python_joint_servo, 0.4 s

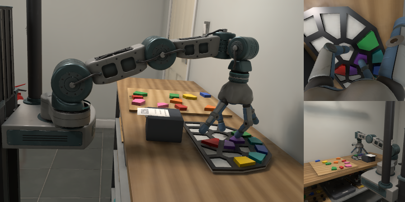R joints 73 -79 62 29 62 89 8, 607 -179 38, 0 -1 -100, 42 -91 1, 43, tips 0 -32 157, 124 0 138, 0 30 157, -124 0 138. Torso joints 519. Base. Camera 187 -1038 359, 17 95 -26, 98 -15 9
arm.servo_j([1.275, -1.372, 1.073, 0.501, 1.088, 1.562, 0.147])
arm.gripper.move(0.043)
arm.move_thumb(0.000, -0.032, 0.157)
arm.move_index(0.124, 0.000, 0.138)
arm.move_middle(0.000, 0.030, 0.157)
arm.move_ring(-0.124, 0.000, 0.138)
torso.move(0.519)
base.move(0.000, 0.000, 0.000)

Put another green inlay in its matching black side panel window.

arm.servo_j([1.146, -1.316, 0.862, 0.705, 1.114, 1.570, 0.244])
arm.gripper.move(0.066)
arm.move_thumb(0.000, -0.042, 0.157)
arm.move_middle(0.000, 0.042, 0.158)
arm.move_ring(-0.123, 0.000, 0.139)
